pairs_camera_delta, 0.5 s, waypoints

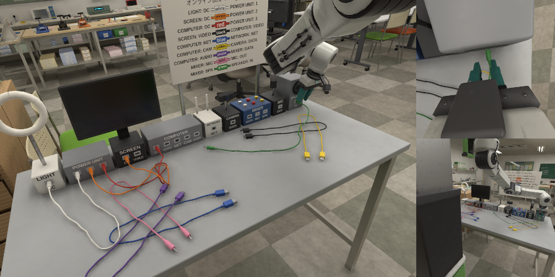R 422 -183 1180, -11 63 77, 87 -31 39, 24. Base. Camera 1371, -7 -85 -53

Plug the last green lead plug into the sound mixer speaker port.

position x=-76 y=+48 z=-95 rotation rx=-3.2 ry=-9.6 rz=-7.7 grip=+3 | base forward=+0 left=-1 turn_left=+0.0
